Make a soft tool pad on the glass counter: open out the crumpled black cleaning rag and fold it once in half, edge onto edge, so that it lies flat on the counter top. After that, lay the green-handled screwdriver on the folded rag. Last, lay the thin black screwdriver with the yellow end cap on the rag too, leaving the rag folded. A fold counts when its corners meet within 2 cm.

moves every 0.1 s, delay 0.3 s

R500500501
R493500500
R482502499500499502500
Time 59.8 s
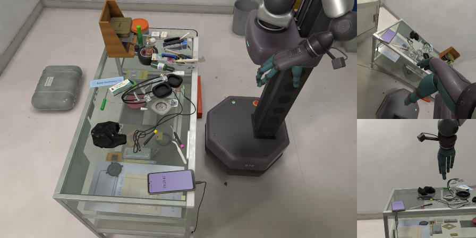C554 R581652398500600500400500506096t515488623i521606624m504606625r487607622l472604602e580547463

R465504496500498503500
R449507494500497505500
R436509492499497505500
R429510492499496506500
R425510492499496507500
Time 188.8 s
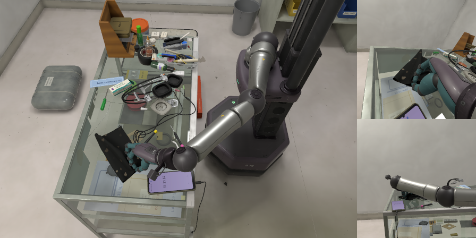C554 R459713354453588490433471569014t514533622i520540610m505584611r487607622l468596606e567682404

R501499501
hold
Rt505493502i500499502
Rt507493502i500504504
Rt507494502
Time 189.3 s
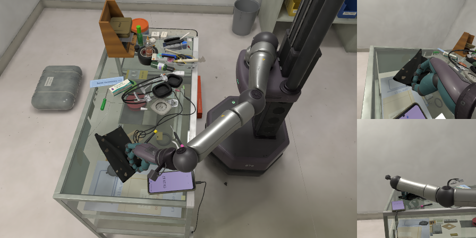C554 R460713354453588490433471569014t514533622i520540610m505584611r487607622l468596606e568683404

Ri500506504
Rt502499501i500503503
Ri500502503
Ri500502502
Ri500502503
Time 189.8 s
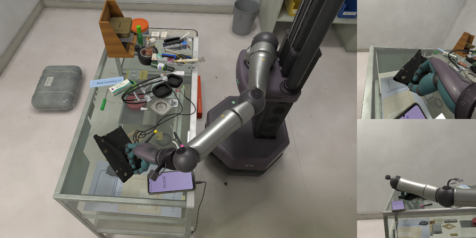C554 R460713354453588490433471569024t521526625i520545616m505584611r487607622l468596606e567683404

Ri501503503
hold
Ri500504503
hold
Ri500504502
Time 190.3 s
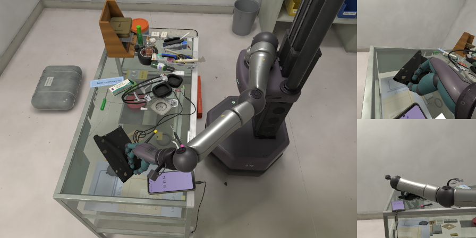C554 R460713354453588490433471569025t522526625i521549620m505584611r487607622l468596606e567683404

Ri500504502
hold
R502498500i500502502
R506496498i500502502
R509492495
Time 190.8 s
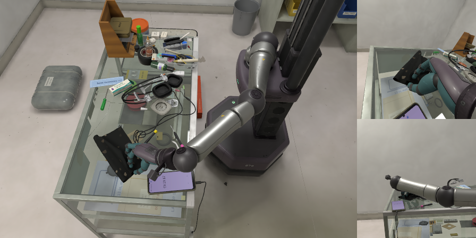C554 R460713354453588490433471569028t522526625i521555624m505584611r487607622l468596606e567683404

R511483493
R511475495500499500500e501491499
R510470504503496498500e512490496
R509469514506492496500
R509471524510488493500
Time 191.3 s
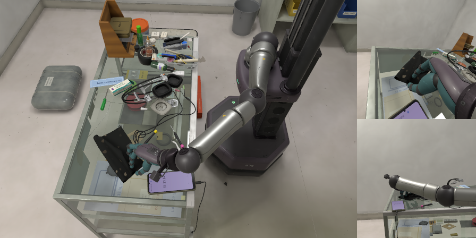C554 R462709352453588490433471569030t522525625i521557626m505584611r487607622l468596606e568681404

R509474531512486492500
R508478533513485492500
R507484529512487494500
R505489521508491496500
hold
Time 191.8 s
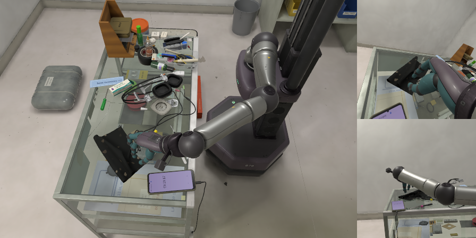C554 R466699360461592495422470554030t522525625i521557626m505584611r487607622l468596606e580675401

hold
hold
hold
Rt500497500i501503500m500498501r500502499l500497501
Rt500509500i500506500m500495503r499512495l500503499
